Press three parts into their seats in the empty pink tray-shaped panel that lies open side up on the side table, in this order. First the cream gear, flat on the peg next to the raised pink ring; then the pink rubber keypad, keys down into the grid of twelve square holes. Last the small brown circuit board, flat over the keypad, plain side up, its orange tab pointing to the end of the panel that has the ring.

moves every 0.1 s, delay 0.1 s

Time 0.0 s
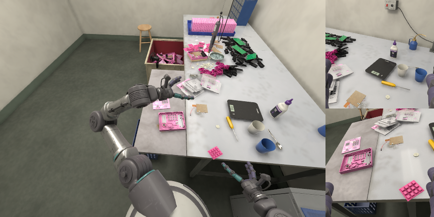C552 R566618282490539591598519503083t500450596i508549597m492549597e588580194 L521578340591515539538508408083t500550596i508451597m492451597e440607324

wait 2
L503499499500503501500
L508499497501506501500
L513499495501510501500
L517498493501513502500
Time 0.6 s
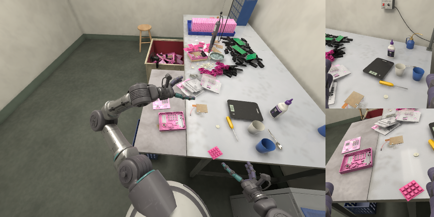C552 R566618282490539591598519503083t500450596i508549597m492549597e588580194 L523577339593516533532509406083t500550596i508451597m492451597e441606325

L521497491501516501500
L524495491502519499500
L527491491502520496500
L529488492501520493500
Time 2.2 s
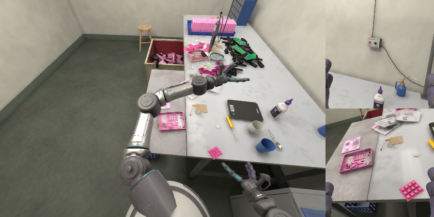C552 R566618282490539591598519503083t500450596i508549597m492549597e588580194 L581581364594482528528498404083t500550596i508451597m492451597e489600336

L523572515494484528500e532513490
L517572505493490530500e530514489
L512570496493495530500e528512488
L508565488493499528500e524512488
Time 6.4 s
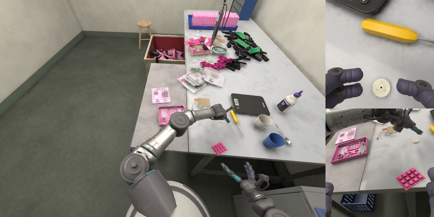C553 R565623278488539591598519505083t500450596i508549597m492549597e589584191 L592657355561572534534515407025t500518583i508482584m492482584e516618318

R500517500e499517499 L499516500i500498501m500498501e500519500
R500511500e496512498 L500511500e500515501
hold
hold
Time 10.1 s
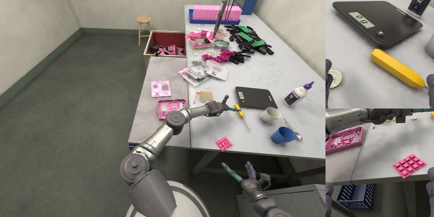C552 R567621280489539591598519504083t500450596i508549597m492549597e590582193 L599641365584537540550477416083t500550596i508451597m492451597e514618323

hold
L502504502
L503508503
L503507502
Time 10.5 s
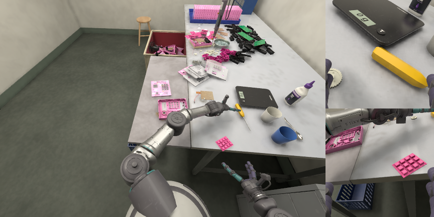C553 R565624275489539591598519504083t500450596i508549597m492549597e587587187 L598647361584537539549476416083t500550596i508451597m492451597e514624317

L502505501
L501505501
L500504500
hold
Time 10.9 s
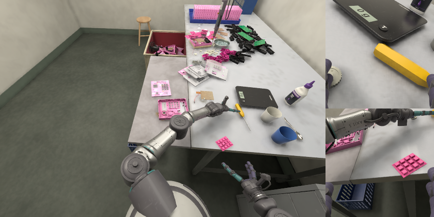C553 R565624275489539591598519504083t500450596i508549597m492549597e587587187 L599649361584537539549477416083t500550596i508451597m492451597e516625314

hold
L499501499
L498501498499500500500m500499500
hold
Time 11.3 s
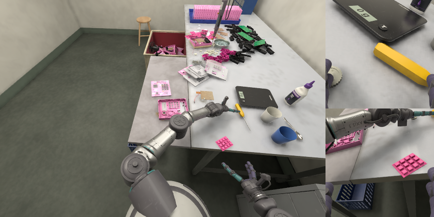C553 R565625275489539591598519504083t500450596i508549597m492549597e587587187 L598649361584537539549477416083t500550596i508451597m492451597e516625315

L499501499
hold
hold
L498501499
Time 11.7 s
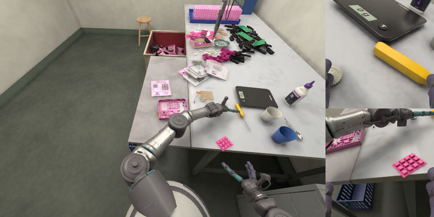C553 R565624275489539591598519504083t500450596i508549597m492549597e587587187 L598649361584537539549477416083t500550596i508451597m492451597e514625316

L497501498499500501500
L495501496498500502500m500498499
L493501493498500502500
L491502492498500503500
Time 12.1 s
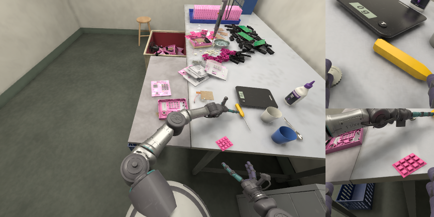C553 R565624275489539591598519504083t500450596i508549597m492549597e587587187 L597649359584539539549477416083t500550596i508451597m492451597e512624318

L489502491497501504500
L487501489497501505500
L487501488497500505500
L487501488497500504500m500499500
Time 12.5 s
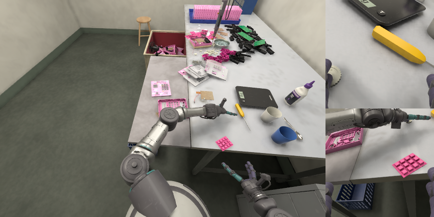C553 R565625275489539591598519504083t500450596i508549597m492549597e587587187 L592649355581545537550478416083t500550596i508451597m492450597e505622323

L486501488497501504500
L487502489497501505500
L488502490497501504500
L490502491497501503500
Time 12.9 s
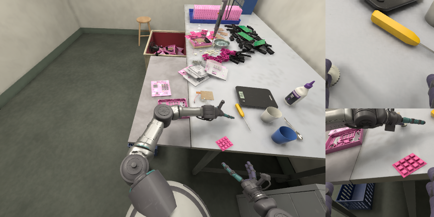C553 R565624275489539591598519504083t500450596i508549597m492549597e587587187 L586649350578552534550479416083t500550596i508451597m492449597e498620326

L491502493498500503500m500501500
L494502495498500502500
L496501497498500501500m500502500
L498500499
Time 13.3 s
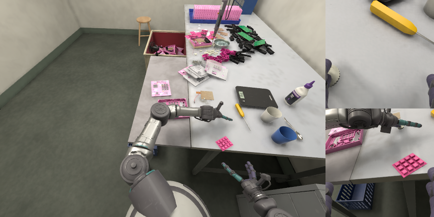C553 R565624275489539591598519504083t500450596i508549597m492549597e587587187 L583649347577555532550479416083t500550596i508451597m492450596e495619327

L499498499
L500493499
L500490500500500500500
L500493500
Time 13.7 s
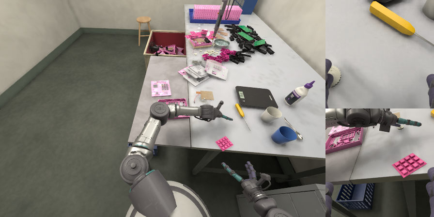C553 R565624275489539591598519504083t500450596i508549597m492549597e587587187 L583647347577556532550479416083t500550596i508451597m492451596e495618327

Lm500499500
hold
hold
L499500503501501503500t500496500i500504500m500505500
L498501506503502506500t500492500i500507500m500509500
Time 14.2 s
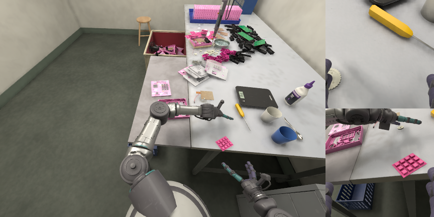C553 R565624275489539591598519504083t500450596i508549597m492549597e587587187 L583646348576557532550480416083t500550596i508452597m492451597e496617327

L498501506503503506500t500489497i500510497m500511496
L498501506503503506500t500489494i500511494m500511493
L498501506503503507500t500490492i500511491m500511491
L498501506503503507500t500491491i500511490m500510491
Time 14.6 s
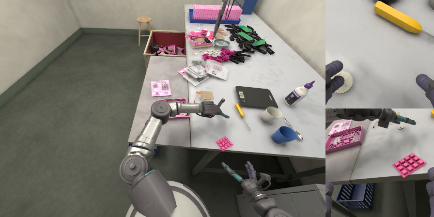C553 R565624275489539591598519504083t500450596i508549597m492549597e587587187 L582647350571563531548489413059t500536591i508465592m492466591e497615326

L497501507503503506500t500491493i500510493m500510494
L498501507503503506500t500490495i500510495m500510496
L498501506503502507500t500492497i500509498m500509498
L498501506503502507500t500492499i500503499m500503499
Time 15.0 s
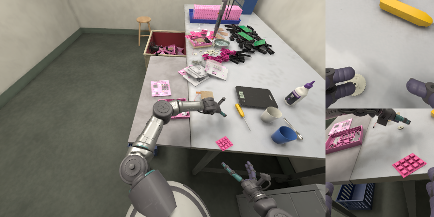C553 R565624275489539591598519504083t500450596i508549597m492549597e587587187 L581648353566568532545498411037t500525584i508477585m492478585e499614326

L498501506503503506500i500504500m500503500
L498501506503503506500t500495499i500501499m500501499
L498501507503503507500t500502500i500501500m500501500
L498501507503503507500t500499500i500501500m500501500
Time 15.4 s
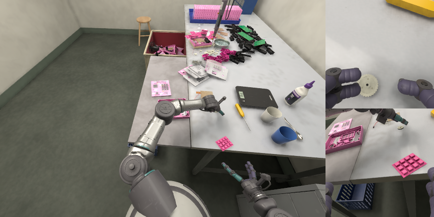C553 R565624275489539591598519504083t500450596i508549597m492549597e587587187 L580648356561572532541505409029t500520583i508480584m492480584e501614325

L498501506503502506500t500498499i500505499m500505499
L498501505503502506500t500499500i500501500m500501500
L498501503502502504500t500498500i500502500m500502500
L499500501t500501501i500498501m500498501
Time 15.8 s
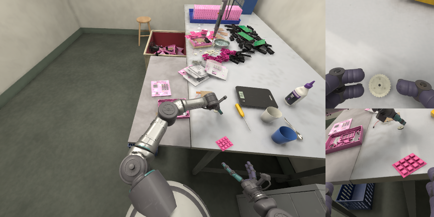C553 R565624275489539591598519504083t500450596i508549597m492549597e587587187 L579649359555576533537513408026t500519583i508482584m492482584e504614323

hold
hold
L500508500
L500516500
L500515500
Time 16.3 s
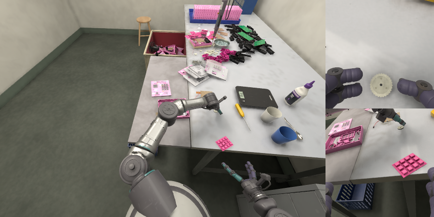C553 R565624275489539591598519504083t500450596i508549597m492549597e587587187 L579651359555577533537513408028t500520584i508481585m492481585e504614323

L500510500
L500505500
hold
hold
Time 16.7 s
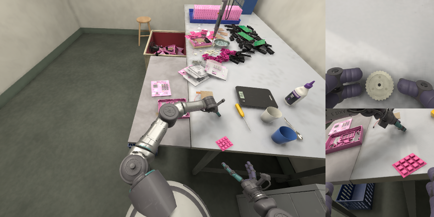C553 R565624275489539591598519504083t500450596i508549597m492549597e587587187 L579655359555576533537513408028t500520584i508481585m492481585e505616323

Lt500496500i500504500m500504500
Lt500494500i500505500m500505500
Li500505500
Li500505500m500505500
Lm500505500
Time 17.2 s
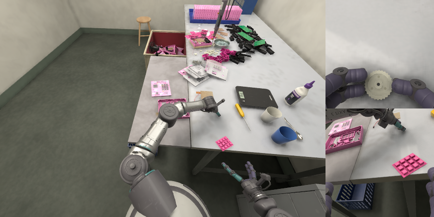C553 R565625275489539591598519504083t500450596i508549597m492549597e587587187 L579655359555577533537513408020t500515584i508485585m492483585e505616323

L500501500t500503500i500501500m500501500
Lt500500499i500502499m500503499
Lt500496497i500503498m500505498
Li500504498m500506498
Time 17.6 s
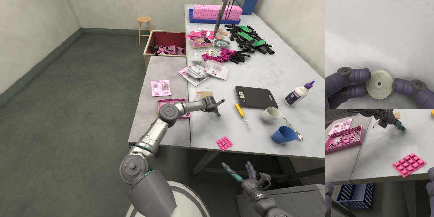C553 R565625275489539591598519504083t500450596i508549597m492549597e587587187 L579655359555577533537513408018t500516584i508488584m492485584e505616323

Lt500496498i500503499m500505499
Li500502500m500506499
Lt500495498i500502500
Lt500494497i500502499m500507498
Lt500493497i500503499m500508497
Li500503499m500509497
L500499500t500494497i500501500m500508498
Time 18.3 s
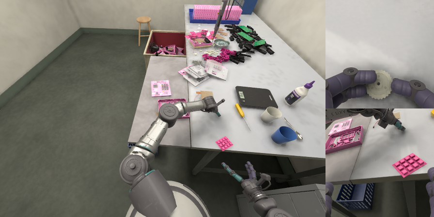C553 R565624275489539591598519504083t500450596i508549597m492549597e587587187 L579655359555577533537513408015t500515584i508493582m492484584e505616323

L500495500t500495498
L500491500t500496498i500498501m500506498
L500488500t500498499i500497502m500505498
L500490500
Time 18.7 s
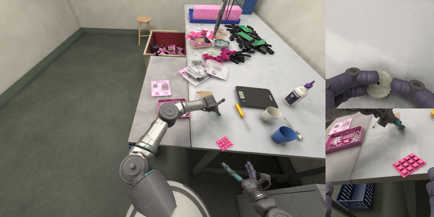C553 R565624275489539591598519504083t500450596i508549597m492549597e587587187 L579653359555577533537513408014t500515584i508493583m492484585e504615323

hold
Lt500499499
Li500499500m500504498
Lt500499500
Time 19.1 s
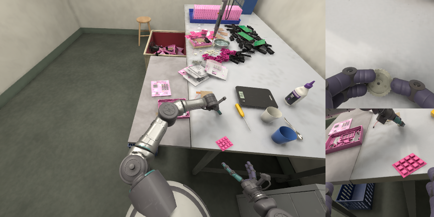C553 R565624275489539591598519504083t500450596i508549597m492549597e587587187 L579651359555577533537513408015t500515584i508491584m492485585e504614323

L492496500500497500500i500499500
L479490499500492500500t500498499
L467486498500487500500t500497499m500504499
L459487497500485500500i500501500
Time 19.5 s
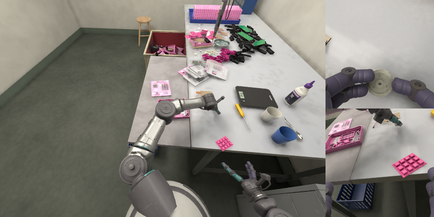C553 R565625275489539591598519504083t500450596i508549597m492549597e587587187 L575649359553577536542513410016t500516585i508490584m492486585e499612325

L457490496500483500500
L458494496500482500500t500497498
L458498497500481500500
L458499497500481500500
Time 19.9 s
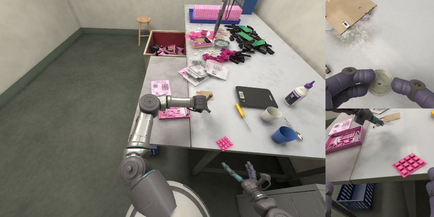C553 R565625275489539591598519504083t500450596i508549597m492549597e587587187 L554645357541576550566514426016t500515585i508491584m492485585e480607329

L458500497500481500500
L458500497500481500500t500498499m500505498
L458500497500481500500
L458500497500481500500
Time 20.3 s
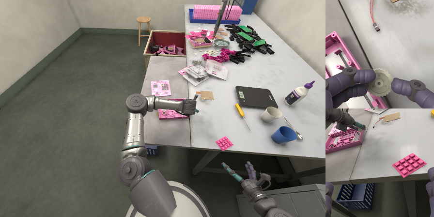C553 R565625275489539591598519504083t500450596i508549597m492549597e587587187 L535645356525576560584513448016t500515584i508491584m492485586e468608329

L459500497499482500500i500499500m500504498
L459501497499482500500
L465506498500485500500
L475513499500492501500
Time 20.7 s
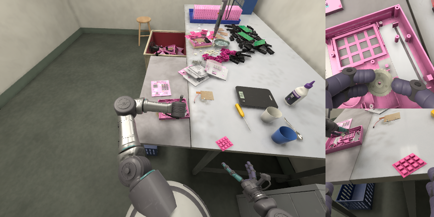C553 R565624275489539591598519504083t500450596i508549597m492549597e587587187 L519645355510577564595513470016t500515584i508491584m492485586e459609327

L485514499
L494507499500500500500
Li500501500m500505498
hold
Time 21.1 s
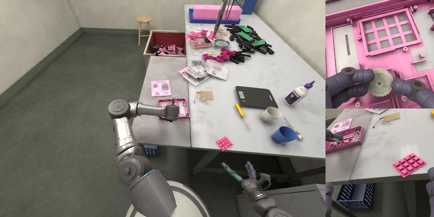C553 R565624275489539591598519504083t500450596i508549597m492549597e587587187 L511650355505576564596513477016t500515584i508490584m492485585e454612325

hold
L500501501496500501500
L500503502491500502500m500504498
L500503502490500502500t500498499i500499500
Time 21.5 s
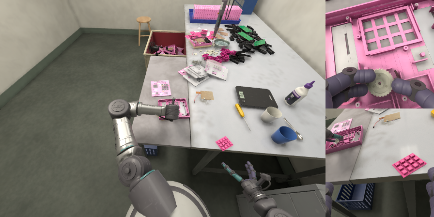C553 R565624275489539591598519504083t500450596i508549597m492549597e587587187 L511650355504579561596513476016t500516584i508491584m492486585e454612325

L499502501490500501500
L499502501490500501500m500503498
L499503501490500502500
L500504501491500502500t500497499m500504498
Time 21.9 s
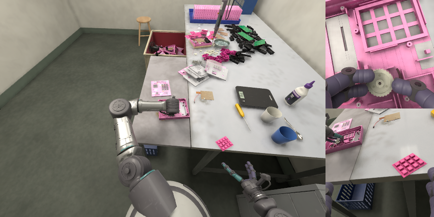C553 R565624275489539591598519504083t500450596i508549597m492549597e587587187 L511652356502589546596512474016t500516584i508490584m492486585e456611326

L500504501493500501500i500501500
hold
hold
hold
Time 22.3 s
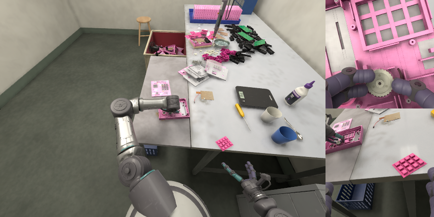C553 R565624275489539591598519504083t500450596i508549597m492549597e587587187 L511653356501591540596511473016t500516585i508491584m492486585e456611326

L499501499
hold
L499500499
hold
hold
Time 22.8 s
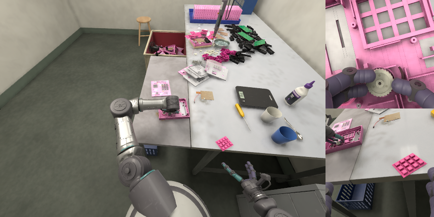C553 R565624275489539591598519504083t500450596i508549597m492549597e587587187 L511653356501591541596511473016t500516585i508491584m492486585e456611326

L500501500i500499500
L500502500
L500502500
hold
hold
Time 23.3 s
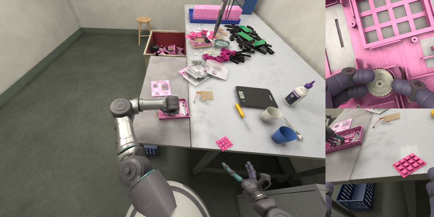C553 R565624275489539591598519504083t500450596i508549597m492549597e587587187 L511654356501591541596511473016t500516585i508490584m492485585e456611326

Lt500498499i500501500m500503499
Lt500499500i500501500m500501500
Lt500501500i500499500m500499500
hold
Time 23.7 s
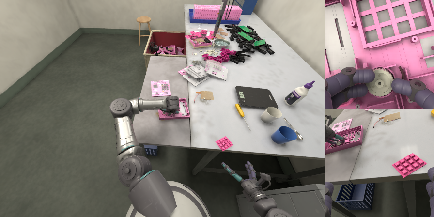C553 R565625275489539591598519504083t500450596i508549597m492549597e587587187 L511654356501591541596511473016t500516585i508491584m492485585e456611326

Lt500502500i500498500m500499500
Lt500502500i500498500m500498500
Lt500503500i500493500m500497500
Lt500501500m500498500
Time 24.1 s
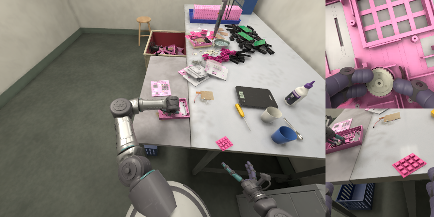C553 R565624275489539591598519504083t500450596i508549597m492549597e587587187 L511654356501591541596511473020t500517585i508489584m492484585e456611326

hold
hold
hold
hold
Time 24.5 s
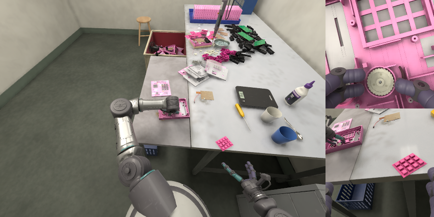C553 R565624275489539591598519504083t500450596i508549597m492549597e587587187 L511654356501591541596511473024t500518585i508483584m492482585e456611326

L500497500t500495500i500503501m500504500
L500495500500501500500t500493500i500505501m500505500
L501497499503505499500i500505500m500505499
L502500499506509497500i500505500m500505500
L502502500506510497500i500505500m500505500
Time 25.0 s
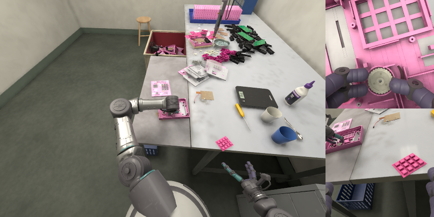C553 R565625275489539591598519504083t500450596i508549597m492549597e587587187 L511653356503591542595511470015t500513585i508486585m492486585e455611326

L502503500506509497500t500498499
L501504500504505498500i500503500m500503500
L500504500t500498497i500503498m500503498
Lt500501500i500501500m500501500
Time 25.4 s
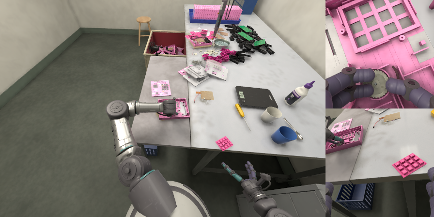C553 R565624275489539591598519504083t500450596i508549597m492549597e587587187 L512654356512587549591510460008t500510584i508491585m492491585e452613325

L499500500t500500499i500502499m500501500
L499490500t500496498i500504498m500503499
L500480500t500492495i500507496m500506497
L500475500t500499501i500499501m500499501
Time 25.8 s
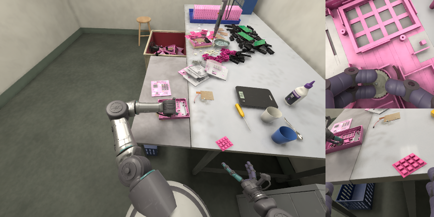C553 R565625275489539591598519504083t500450596i508549597m492549597e587587187 L512652356512587549591510460003t500508582i508494583m492493583e452612324

L500475500t500502503
L500485499
L500495499500501500500
L500499500
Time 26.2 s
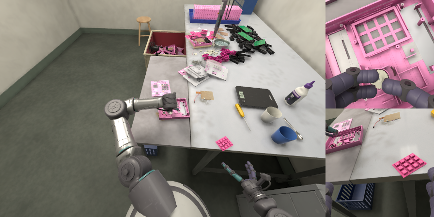C553 R565624275489539591598519504083t500450596i508549597m492549597e587587187 L512644355512587549591510460004t500508584i508493585m492492584e452611324

hold
Li500499500
Lt500505505i500495505m500495505
Lt500517512i500483512m500483512
Lt500531513i500468513m500468513
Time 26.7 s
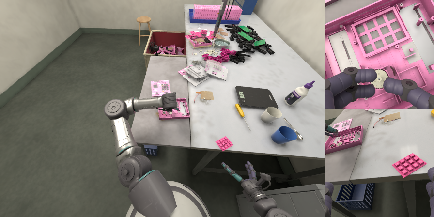C553 R565624275489539591598519504083t500450596i508549597m492549597e587587187 L512644356512587548591510459007t500509585i508491586m492491585e452611324

Lt500534508i500464508m500464508
Lt500526502i500473501
Lt500516498i500485498m500485498
hold
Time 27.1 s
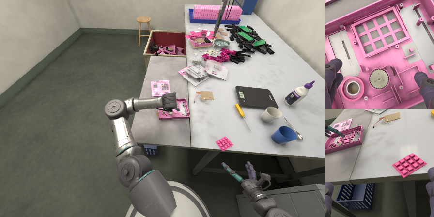C553 R565624275489539591598519504083t500450596i508549597m492549597e587587187 L512644356512587548591510459075t500543598i508456599m492456599e452611324

Li500498499m500498499
Rt500502500i500499500m500499500 L502499499t500499500i500501500m500501500
Rt500505500i500495500m500495500 L511494492t500495500i500505500m500505500
Rt500508500i500492500m500492500 L523488483500501500500t500492500i500508500m500508500
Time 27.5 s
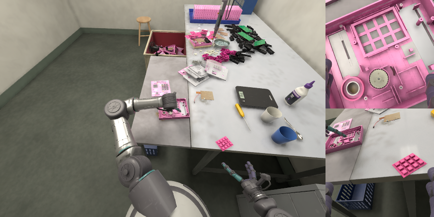C553 R565624275489539591598519504083t500451596i508548597m492548597e587587187 L513643355512587548591510459083t500549596i508452597m492452597e454609325

Rt500510500i500490500m500490500 L536488473501506498500t500490499i500510499m500510499e527489508
Rt500510500i500489500m500489500 L545492466503513497500t500492500i500506500m500505500e532491508
Rt500509500i500489500m500489500 L550497462505520495500t500492501i500505501m500505501
Rt500507500i500489500m500489500 L551501461506524494500t500504500i500500499m500501500
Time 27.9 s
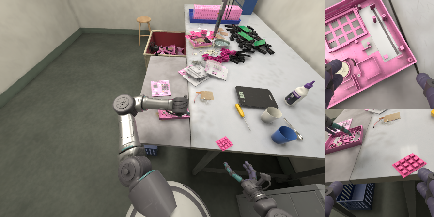C553 R565624275489539591598519504063t500462596i508537597m492537597e587587187 L530639342522584549585509447066t500539596i508461597m492461597e467605328

Rt500505500i500489500m500489500 L551503461506525494500t500502499i500503499m500504499
Rt500505500i500489500m500489500 L552503461505526494500t500500499m500502499
Rt500506500i500489500m500489500 L552503462505526493500t500496499i500502500e539500498
Rt500507500i500495500m500495500 L550503463506525493500t500489500i500509500m500508500e539504496
